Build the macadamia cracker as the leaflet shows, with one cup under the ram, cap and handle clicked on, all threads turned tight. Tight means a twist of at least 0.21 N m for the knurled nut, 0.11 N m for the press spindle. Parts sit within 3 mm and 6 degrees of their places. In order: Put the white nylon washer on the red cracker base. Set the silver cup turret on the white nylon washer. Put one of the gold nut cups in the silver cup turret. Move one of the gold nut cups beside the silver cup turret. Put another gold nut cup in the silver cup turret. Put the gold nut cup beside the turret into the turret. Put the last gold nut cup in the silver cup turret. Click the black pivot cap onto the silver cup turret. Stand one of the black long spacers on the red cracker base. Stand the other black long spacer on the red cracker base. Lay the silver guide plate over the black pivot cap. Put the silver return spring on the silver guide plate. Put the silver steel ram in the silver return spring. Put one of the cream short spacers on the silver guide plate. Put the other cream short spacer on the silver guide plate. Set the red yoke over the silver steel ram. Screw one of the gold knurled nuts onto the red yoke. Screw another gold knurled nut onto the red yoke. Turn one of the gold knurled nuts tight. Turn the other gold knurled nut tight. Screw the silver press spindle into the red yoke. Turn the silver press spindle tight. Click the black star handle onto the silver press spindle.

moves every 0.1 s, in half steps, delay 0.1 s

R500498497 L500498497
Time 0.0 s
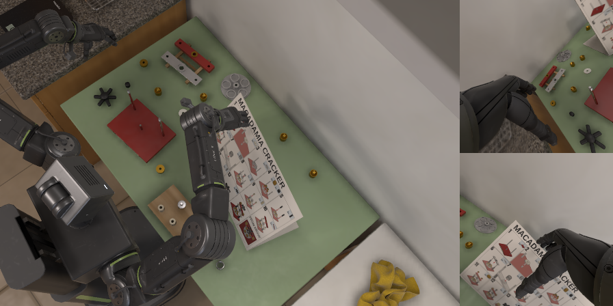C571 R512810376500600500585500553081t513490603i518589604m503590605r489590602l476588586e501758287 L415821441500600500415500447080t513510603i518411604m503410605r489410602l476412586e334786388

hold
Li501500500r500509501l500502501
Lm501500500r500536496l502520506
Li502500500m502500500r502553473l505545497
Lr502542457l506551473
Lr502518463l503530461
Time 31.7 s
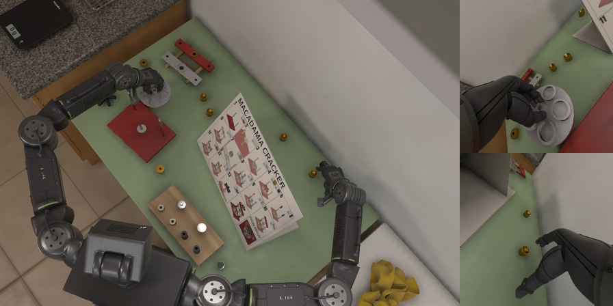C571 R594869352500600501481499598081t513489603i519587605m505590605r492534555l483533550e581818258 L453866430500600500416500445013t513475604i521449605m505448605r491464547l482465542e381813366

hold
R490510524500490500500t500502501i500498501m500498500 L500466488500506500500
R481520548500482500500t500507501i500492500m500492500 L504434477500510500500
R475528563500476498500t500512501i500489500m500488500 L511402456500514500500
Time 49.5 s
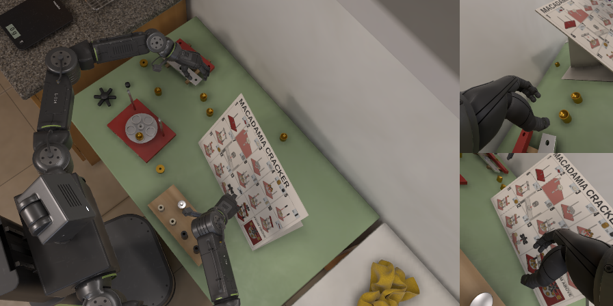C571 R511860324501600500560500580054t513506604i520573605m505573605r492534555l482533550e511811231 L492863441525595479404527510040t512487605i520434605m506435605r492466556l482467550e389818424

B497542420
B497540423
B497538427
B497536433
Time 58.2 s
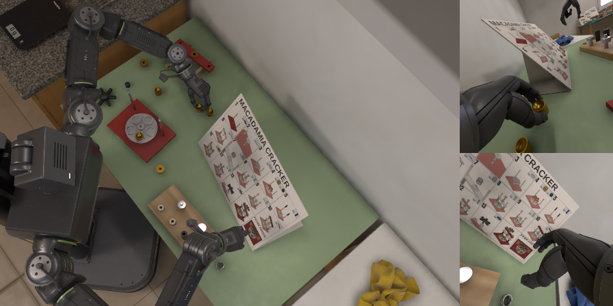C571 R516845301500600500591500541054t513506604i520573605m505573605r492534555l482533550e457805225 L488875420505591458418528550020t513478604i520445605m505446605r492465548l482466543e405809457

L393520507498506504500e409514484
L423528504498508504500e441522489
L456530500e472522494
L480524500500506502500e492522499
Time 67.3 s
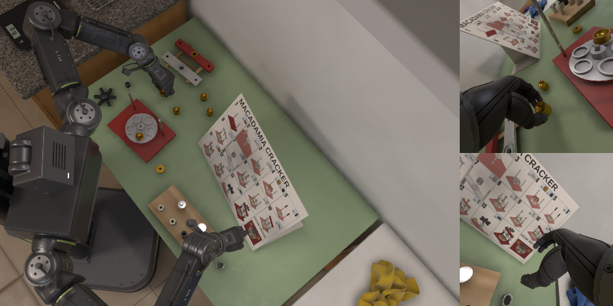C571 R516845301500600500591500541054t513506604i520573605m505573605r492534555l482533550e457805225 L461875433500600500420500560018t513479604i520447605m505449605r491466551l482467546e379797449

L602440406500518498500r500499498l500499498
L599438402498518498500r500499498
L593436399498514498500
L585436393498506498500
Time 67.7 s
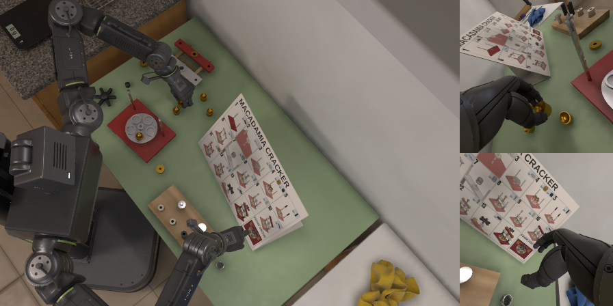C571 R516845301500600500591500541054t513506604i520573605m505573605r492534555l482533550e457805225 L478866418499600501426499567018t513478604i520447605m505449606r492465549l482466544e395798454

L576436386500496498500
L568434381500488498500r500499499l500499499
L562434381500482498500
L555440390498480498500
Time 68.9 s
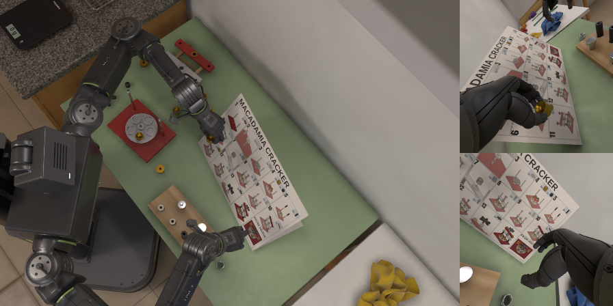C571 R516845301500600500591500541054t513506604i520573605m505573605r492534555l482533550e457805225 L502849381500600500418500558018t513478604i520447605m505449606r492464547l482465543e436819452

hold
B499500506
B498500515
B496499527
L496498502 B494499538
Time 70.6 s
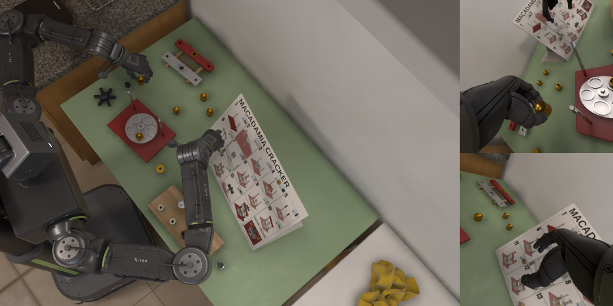C571 R498845375500600500551500586054t513506604i520573605m505573605r492534555l482533550e492805279 L440849434500600500400500501018t513478604i520447605m505449606r492464547l482465543e346819454

B491499559
B492499550
B494499540
Lt500486496 B496499529
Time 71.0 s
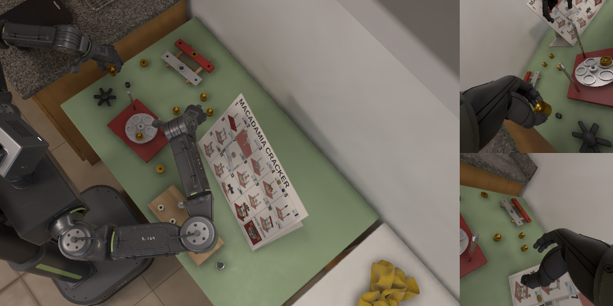C571 R484845394500600500536500593054t513506604i520573605m505573605r492534555l482533550e495805298 L417849441500600500401500484018t513478604i520447605m505449606r492464547l482465543e321819445

B498499518
hold
hold
hold
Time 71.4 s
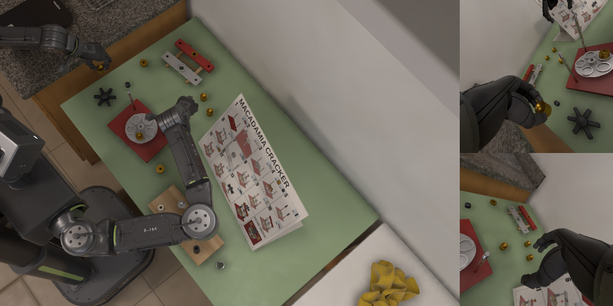C571 R479845399500600500530500595054t513506604i520573605m505573605r492534555l482533550e496805304 L409849442500600500402500478018t512478604i520447605m505449606r492464547l482465543e313819441

hold
R506520521 L533506490500492500500
R513542548 L570514482500486500500
R524568577500498500500 L609524475500478500500e624548541
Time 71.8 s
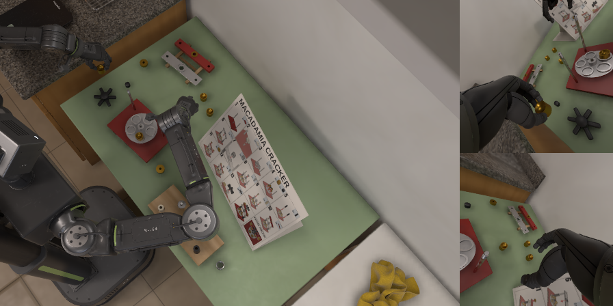C571 R479846399500600500530500595054t513506604i520573605m505573605r492534555l482533550e496805304 L410849442500600500403500477018t512478604i520447605m505449606r492464547l482465543e314819441

R530582593 L629528472500474500500e645534538
R537586598502498499500 L638530463502472499500e654512531
R540586595 L637530456502470499500e657492521
R546578593 L626534437502468499500e656476510
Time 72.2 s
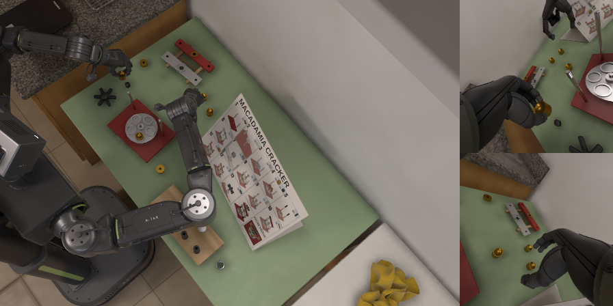C571 R484858413499600499529501596054t513506604i520573605m505573605r492534555l482533550e493811317 L429854438499600499406499465017t512478604i520447605m505449606r492464547l482465543e335826447

R549572591503504498500 L610538419502464499500e650468499
R546560581 L577542394503460498500e640458489
R540550565503506498500 L546544375502458499500e635426480
R525538543 L516544365502458499500e633388467
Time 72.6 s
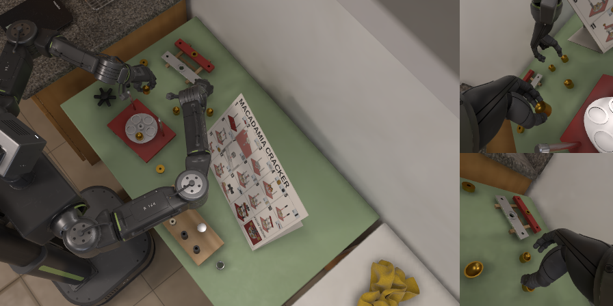C571 R491870428499600499530501595054t513506604i520573605m505573605r492534555l482533550e487818331 L448860427499600499415499447017t512478604i520447605m505449606r492464547l482465543e360821448

R514526525 L498544368502458499500e639366445
R504516509 L490542387502462499500e628380433
L488538411502466499500e610408429
L490534444500476500500e576446445
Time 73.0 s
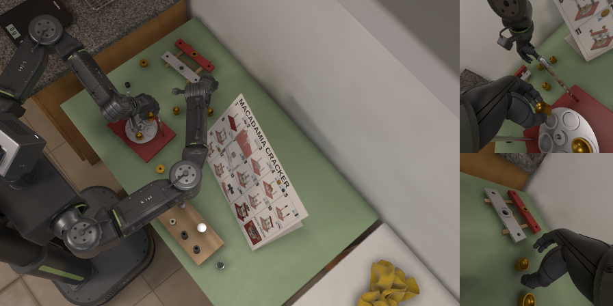C571 R495876434499600500531500595054t513506604i520573605m505573605r492534555l482533550e483822337 L450868406500600500429500430017t512478604i520447605m505449606r492464547l482465543e382803441

L494530469500484500500e549474463
L496520488e524492482
Le510498493
R499498498
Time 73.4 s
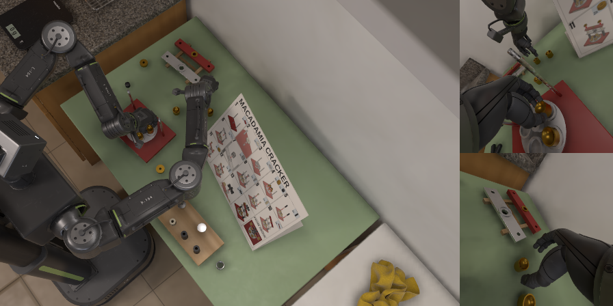C571 R495876434500600500532500595054t513506604i520573605m505573605r492534555l482533550e483822337 L449873398501600500437501422017t512478604i520447605m505449606r492464547l482465543e392796434

hold
hold
hold
L499498498
R497498500
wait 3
R494510499t500504500i500497500m500497500 L498500501e502494496
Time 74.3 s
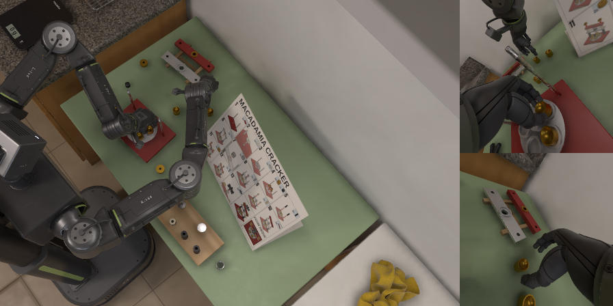C571 R495876435500600500532500595054t513506604i520573605m505573605r492534555l482533550e483822338 L449874398500600500438500422017t512478604i520447605m505449606r492464547l482465543e392796434

R494520499t500506500i500495500m500495500 L500500503e500490497
R492530499t500506500 L500504503e504484492
R494532499t500505500i500495500m500495500 L498508501e507486490
R496530498t500504500i500495500m500495500 L497512500e509486488
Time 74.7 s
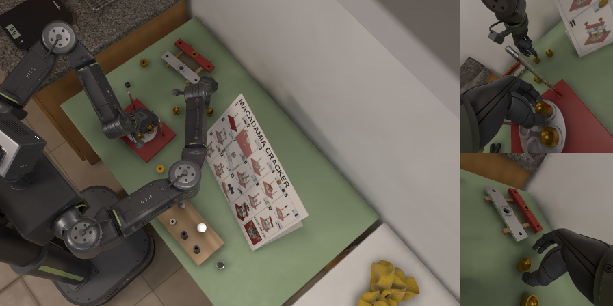C571 R494878435500600500531500595045t513511604i520569605m505569605r492534555l482533550e483823338 L449874399501600500438500422017t512478604i520447605m505449606r492464547l482465543e393795433

R498526497t500504500i500495500m500495500 L497512500e510486487
R498518497t500504500i500495500m500496500 L499510498t502485496i499508498e512488486
R496512498i500495500m500496500 L499508498e510486487
Rt500503500i500495500m500496500
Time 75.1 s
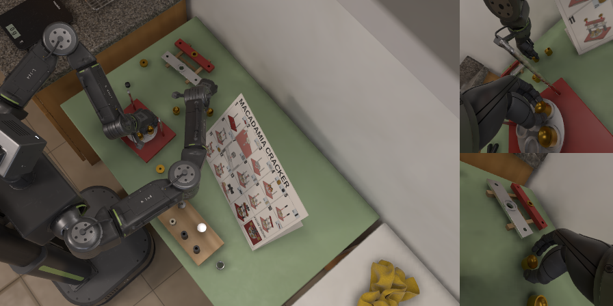C571 R494883435500600500532500595035t513516604i520563605m505563605r492534555l482533550e482826338 L449876399500600500438500422017t512478604i520447605m505449606r492464547l482465543e394792431

Rt500503500i500495500m500496500
Rt500504500i500495500m500496500
R499498498t500504500i500495500m500496500
Rt500504500i500495500m500496500
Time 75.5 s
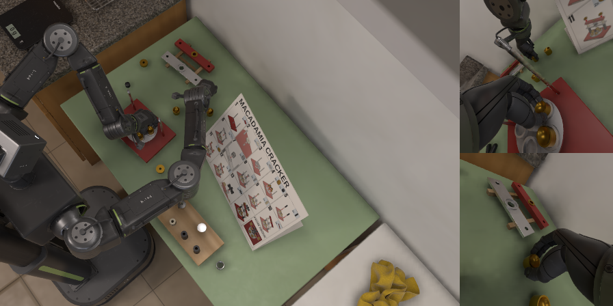C571 R494884435500600500532500595025t513519604i520556605m505558605r492534555l482533550e482826338 L449877399501600500438500422017t513478604i520447605m505449605r492464547l482465543e395791430

Rt500499500m500496500
Ri500500499m500498500
Rt500507499i500497499m500499499
Rt501514497i499495499m500497499r500500498l500500498 L498500497
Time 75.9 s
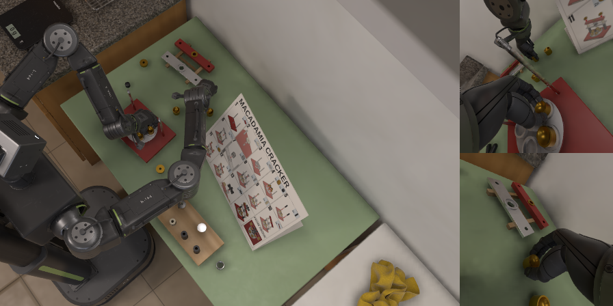C571 R494884435500600500532500595023t513519605i520553606m505554605r492534555l482533550e482826338 L449877399501600500438500422017t513478604i520447605m505449605r492464547l482465543e395791430

Rt501515496i499494498m500496498 L495500494
Rt501511497i499494498r500500498
Rt501510498i499493498m500495498r500500498l501500498
Rr500500498
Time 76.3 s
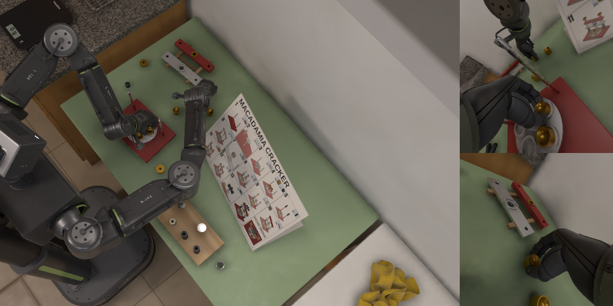C571 R494884435500600500532500595020t513522604i520553605m505555605r492534553l482533548e482826338 L449877398501600500438500422017t513478604i520447605m505449605r492464547l482465543e395791430

Rr500500498l501500498
hold
Rr500500498l500500498
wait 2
Rt501511497r500501498l500501499 Lt501492498i499504499m500503499
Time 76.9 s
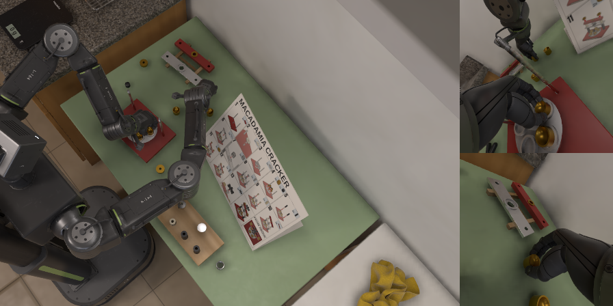C571 R494884435500600500532500595020t513522604i520553605m505555605r492534549l482533545e482826338 L449877398501600500438500422017t513478604i520447605m505449606r492464547l482465543e395791430

L498496497t499500500i500501500m500501500
L498494497t500501500i500499500m500499500
L497488500t500501500i500498500m500498500
Rr500501499l500501499 L500470510500506500500t500501500i500497500m500497500e483468500
L501452524500514500500t500502500i500497500m500497500e462454509
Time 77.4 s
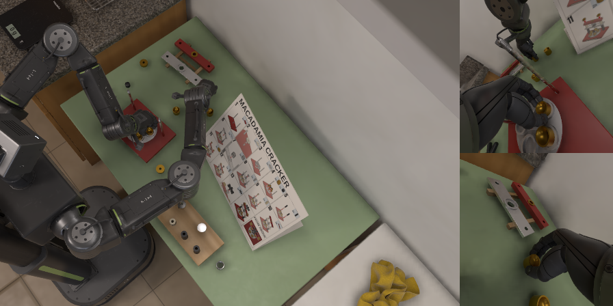C571 R494884435500600500532500595020t513522604i520553605m505555605r492534548l482534544e482826338 L448876398500600500438500422021t512480605i520445606m505447606r492464547l482465543e395791430

L505446556500526500500t500508500i500492500m500489500r500500502l500501502e432450526
L505450589500536500500t500512500i500487500m500485500r500501503l501502503e403470548
L504458615500544500500t500513500i500486500m500485500r500502504l500502504e383494564
R497496500 L501462627500546500500t500507500r500501505e374520568
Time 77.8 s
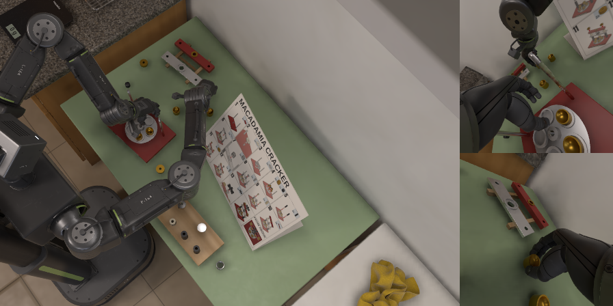C571 R494884435500600500532500595020t513522604i520553605m505555605r492535547l482535543e482826338 L449868408500600500427500432043t512489605i520434606m505434606r492465550l482467545e386783433

R490480497 L495464629500548500500e374540563
R480462493 L491466630502546499500r500500503l501500501e377546553
R447452483 L483468626502546499500l501500501e386550541
R414454470 L475470619502544499500l501500501e401538528
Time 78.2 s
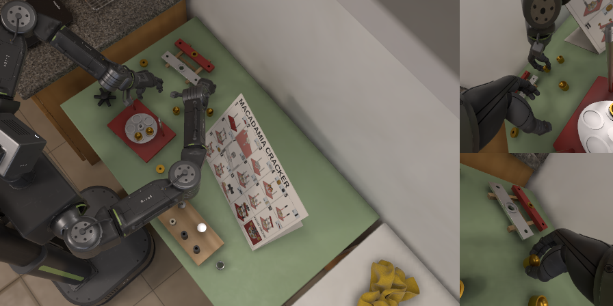C571 R492881435500600500532500595019t513522604i520553605m505555605r492535547l482535543e482825338 L449863429499600499412499453054t512494605i520428606m505428606r492466554l482467548e366787443

R385458461498498501500t502513497i499493498m500494498r499501500 L473474603502538499500r500500501l500500501
R372464454t502515496i499492498m500493498 L474480585502532499500l500500502
R370464451498498501500 L484490558502524499500
R370466448e507478490 L490502533502516499500
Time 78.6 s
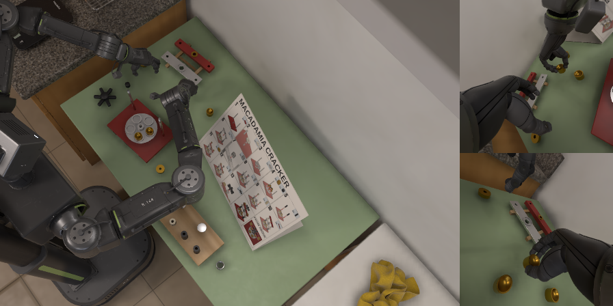C571 R475874429500600500531500595019t513522604i520553606m505554605r491536547l482535543e486820334 L445859446500600500404500473054t512494605i520428606m505428606r492466555l482467549e351793447

R372466441e503478498 L495506514
R376470433t501515496e503478498
R379478423
R386482416e498478504
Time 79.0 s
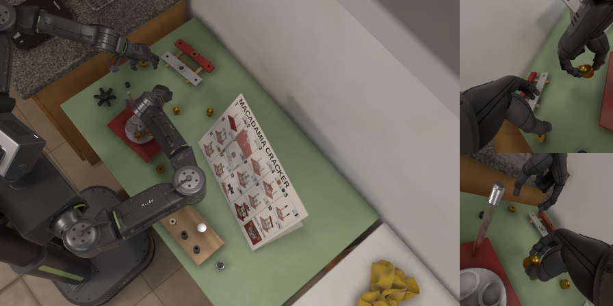C571 R454869420500600501531499595019t513522604i520552606m505554605r491536547l482535543e487817332 L444860449500600500402500478054t512494605i520428606m505428606r492466555l482467550e349794447

R391488412e494454509
R399496413498502501500e487432520 L500498497
R419514426e484434522
R439528443e481454527
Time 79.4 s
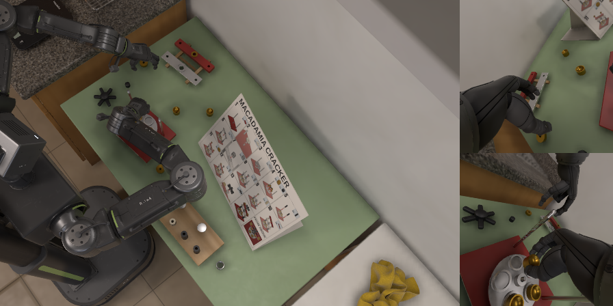C571 R437868406500600501531499595019t513522604i520552606m505554605r491536547l482535543e486811333 L444860449500600500402500478054t512494605i520428606m505428606r492466555l482467550e349794447

R465534464e485474519
R483530480e488484517 Le504496499
R493520490
hold
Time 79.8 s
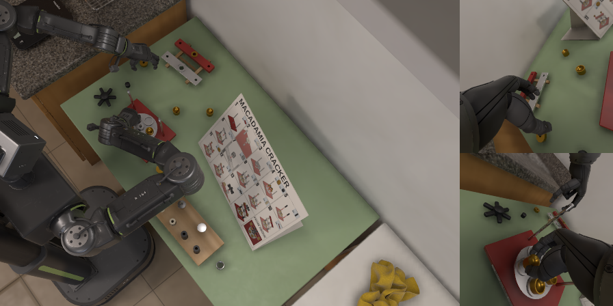C571 R431873401500600500532500595019t513522604i520552606m505554605r491536547l482535543e484805337 L444860449500600500402500478054t512494605i520428606m505428606r492466555l482467550e349794447

R498502497
hold
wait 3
R502500496 L501498494
hold
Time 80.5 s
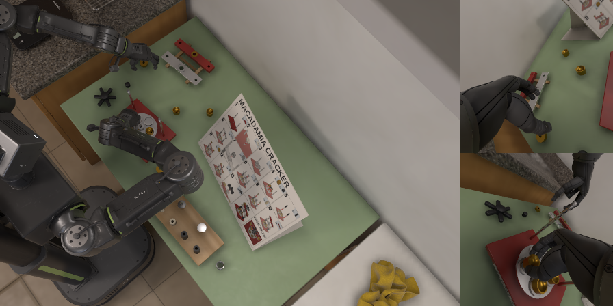C571 R431874401500600500532500595019t513522604i520552606m505554605r491536547l482535543e483804338 L444860449500600500402500478054t512494605i520428606m505428606r492466555l482467550e349794447

hold
R500498497
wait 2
R502500499
hold
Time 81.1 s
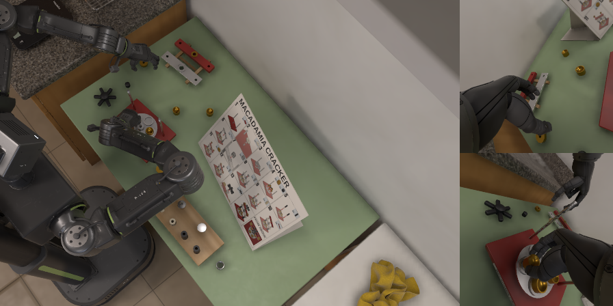C571 R431874400500600500532500595019t513522604i520552606m505554605r491536547l482535543e483805337 L444860449500600500402500478054t512494605i520428606m505428606r492466555l482467550e349794447

R502504499
R500508497
R499512498
R499514498
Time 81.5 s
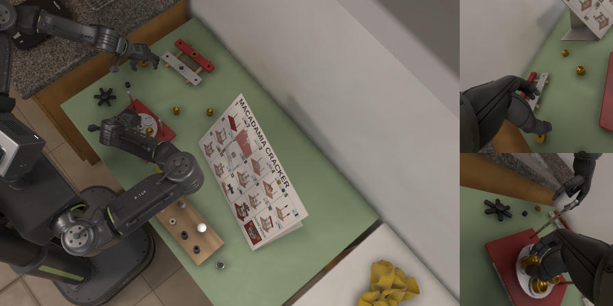C571 R432875401500600500532500595019t513522604i520552606m505554605r491536547l482535543e483805337 L444860449500600500402500478054t512494605i520428606m505428606r492466555l482467550e349794447

R499512498
R500510497
hold
hold
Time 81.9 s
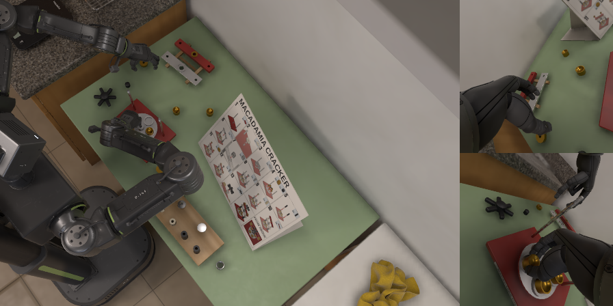C571 R431877401500600500532500595019t513522604i520552606m505554605r491536547l482535543e483807338 L444860449500600500402500478054t512494605i520428606m505428606r492466555l482467550e349794447

hold
Rt501511497i499494498m500495498
R500496497t500504499i500498499m500498499
R500494497t500499500i500501500m500501500
R502488499t500499500i500501500m500501500
R508470501500504500500t500499500i500502500m500502500
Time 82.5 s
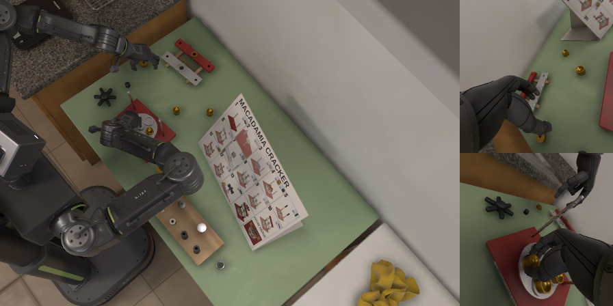C571 R432877401500600500532500595021t513521604i521553606m505555605r491536547l482535543e483807338 L444860449500600500402500478054t512494605i520428606m505428606r492466555l482467550e349794447

R520450507500508500500t500498500i500503500m500502500e503464488
R551440521500518500500t500495500i500507500m500506500r500499501l500499501e507460480
R581440534500526500500t500490500i499513500m500511500r500499504l500500502e511460472
R605446543500530500500t500486500i499516500m500514500r500499503l500499503e511470472
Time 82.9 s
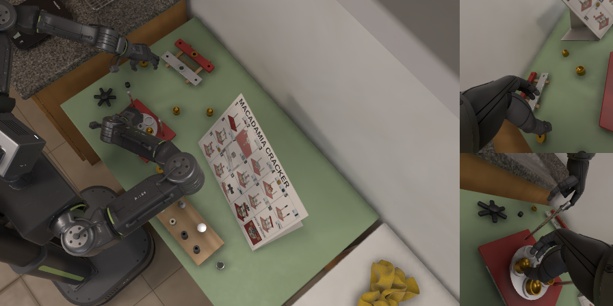C571 R435871402500600500536500593027t513518604i521557606m505558605r491536547l482535543e484803336 L444860449500600500402500478054t512494605i520428606m505428606r492466555l482467550e349794447

R619450545500532500500t500491500m500511500r500499505l501498503e511476472 L504500495500502500500
R623454537502528499500l501498503e515482466 L520506477500512500500
R628454526502524499500r500499504l501499503e515484464 L542514456500522500500
R628454513502518499500r500500502 L563524434500532500500
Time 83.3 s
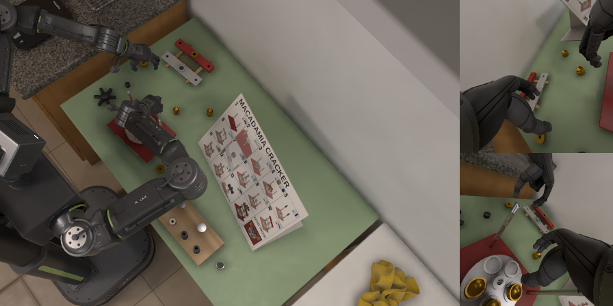C571 R453863410500600499551501586054t513506605i520573606m505572605r491534553l482533547e486798331 L445860448500600500402500479054t512494605i520428606m505428606r492466555l482467550e350794447

R631454504502512499500r500500502 L576532422500538500500
R629456498502508499500l500500501 L584544422500542500500
R622458495502508499500 L583554424500544500500
R605462496 L576552422500542500500e594542481
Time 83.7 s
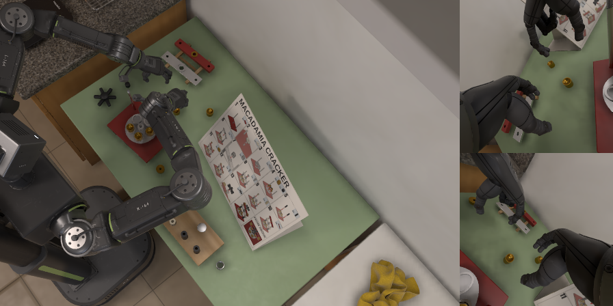C571 R474856412500600500558500582054t513506604i520573606m505573605r491534555l482532549e489796323 L456865437499600500400499499054t512494605i520428606m505428606r492466555l482467550e363796446

R585470496500506500500 L566544418499540498500
R558482496500506500500 L551532421500534497500
R535496496500506500500 L538524431500528497500
R516502498 L523518455500520497500
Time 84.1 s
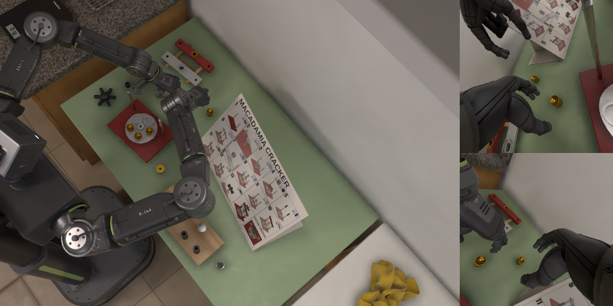C571 R489851411499600500561501580054t513506604i520573606m505573605r491534556l482532550e491796318 L468873425499600500402499522054t512494605i520428606m505428606r492466555l482467550e377803444

L512516473500514500500
L503512488500508500500
L501506494
hold
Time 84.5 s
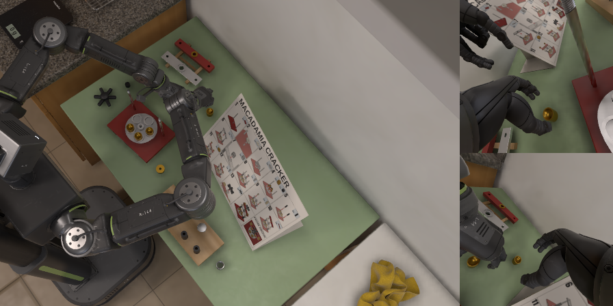C571 R491851411499600500562500579054t513506604i520573606m505573605r491534556l482532550e491796318 L471876419499600500405499531054t512494605i520428606m505428606r492466555l482467550e381806442

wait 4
R497498500 L497498500
Re496492505
hold
L497500500
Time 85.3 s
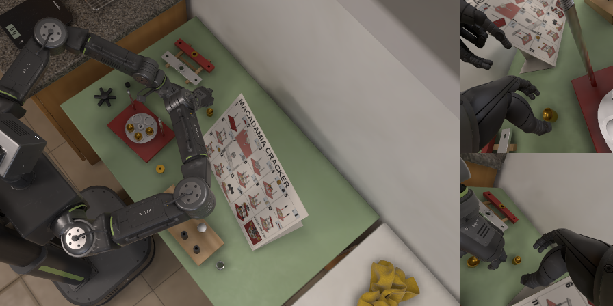C571 R491851411499600500562500579054t513506604i520573606m505573605r491534556l482532550e491796318 L471876419500600500405500532054t512494605i520428606m505428606r492466555l482467550e381807442

hold
hold
hold
L496508501t500495500i500503500m500505500
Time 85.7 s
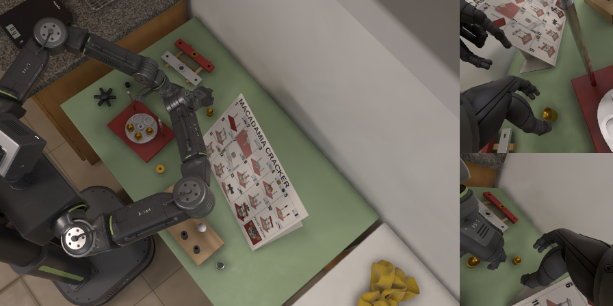C571 R491851411500600500562500579054t513506604i520573606m505573605r491534556l482532550e491795318 L471876419500600500405500532054t512494605i520428606m505428606r492466555l482467550e381807442

L495518504
L494528505i500504500m500506500
L494532505t500496500i500504500m500506500
L494530502t500496500i500504500m500506500
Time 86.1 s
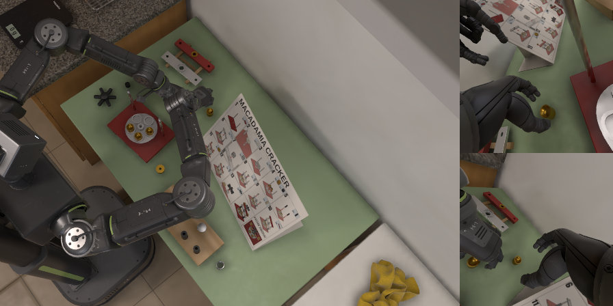C571 R491851411500600500562500579054t513506604i520573606m505573605r491534556l482532550e491795318 L471879420500600500405500532044t512490605i520431606m505434606r492466555l482467550e381808442

L496526501t500496500i500505500m500506500e508510497
L497516500t500496500i500506500m500506500e508506497
L499510498t500496500i500506500m500506500
L499504498t500496500i500506500m500506500
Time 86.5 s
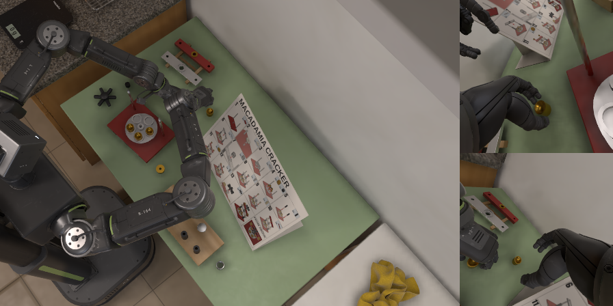C571 R491851411500600500562500579054t513506604i520573606m505573605r491534556l482532550e491795318 L470883420500600500405500532032t512485605i520438606m505441606r492466555l482467550e381810442

Lt500495500i500507500m500506500
Lt500495500i500507500m500507500
Lt500495500i500507500m500507499
Lt500499500i500507500m500501499
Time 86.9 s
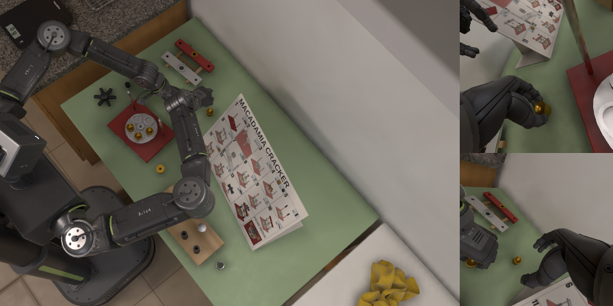C571 R491851411500600500562500579054t513506604i520573606m505573605r491534556l482532550e491795318 L470884420500600500405500532021t512481605i520446606m505448607r492466555l482467550e382810442

Lt500495499i499503499m500504498
Lt501488497i499504498m500506497r500500498l500500499
Lt501486497i499505498l500500498
L496490498500496500500i499505498r500500497l501500498
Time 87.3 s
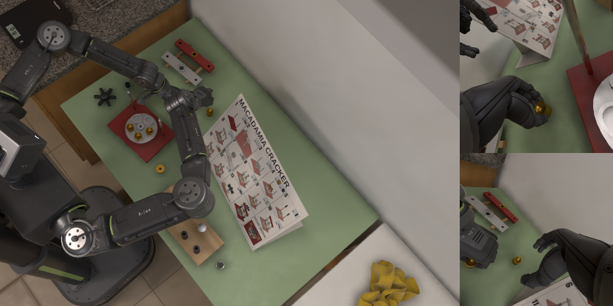C571 R491851411500600500562500579054t513506604i520573606m505573605r491534556l482532550e491795318 L470884420500600500405500532019t512480605i520447606m506449605r492466554l482467549e382810442

L494474495500490500500l501500498
L485458484500480500500r500500498l501500498
L466446465500470500500r500500498l500500498
L447446453500462500500t501486496i499506498m499506497r500500498l500500498
